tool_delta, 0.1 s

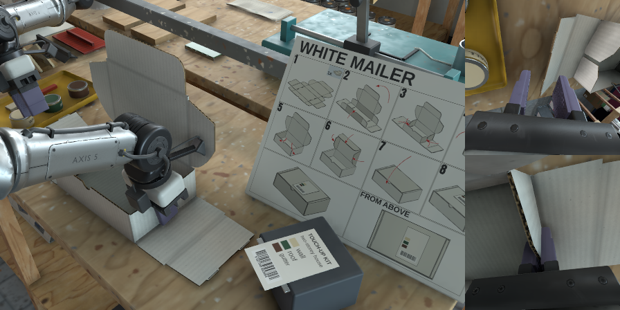R -121 584 579, 11 98 13, 76 0 -65, 3. L -417 524 824, 36 89 -28, 69 -45 -57, 35. Base. Camera 604, 0 62 79, 100 0 0

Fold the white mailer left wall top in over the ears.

R500500502500500500497 L501467535500499500465 B500500500
